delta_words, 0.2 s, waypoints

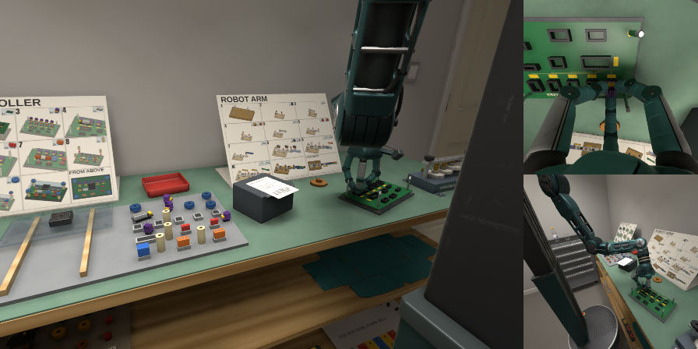R 287 325 759, 0 100 0, -98 0 -18, 12, tips 0 -13 152, 13 8 152, -13 7 152. Base. Camera 365, 1 36 93, 100 -3 0

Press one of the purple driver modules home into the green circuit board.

R left 1 up 4 near 2 tipaway 0 close 12t500507497i489494495m510494494 B500500500
